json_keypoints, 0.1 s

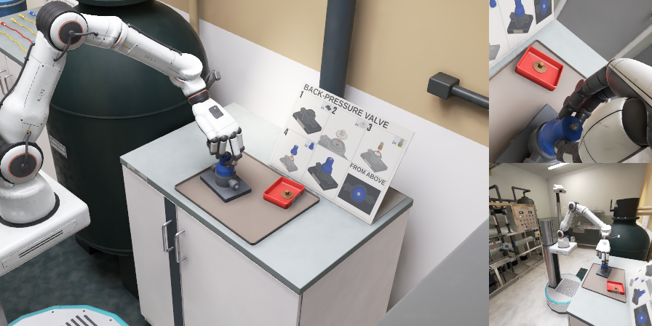R 603 -227 976, 2 0 -100, 0 -100 0, 27, tips 21 43 176, 34 91 178, 8 91 177, -14 58 82, -31 59 74. Camera -477 -1287 2055, 60 54 -59, 68 -73 2
{"arm": {"points": [600.7, -227.0, 1095.7, 602.7, -203.8, 975.7, 602.8, -250.9, 975.8], "thumb": [20.8, 42.9, 175.7], "index": [34.2, 91.3, 177.5], "middle": [7.9, 91.4, 176.8], "ring": [-13.8, 58.1, 82.0], "little": [-30.6, 58.5, 74.2]}}

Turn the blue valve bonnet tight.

{"arm": {"points": [602.8, -227.7, 1096.2, 610.7, -213.9, 976.2, 596.8, -243.1, 976.3], "thumb": [25.7, 79.9, 161.8], "index": [31.3, 74.5, 172.2], "middle": [7.7, 75.4, 170.4], "ring": [-14.3, 59.2, 80.3], "little": [-30.4, 58.9, 73.1]}}
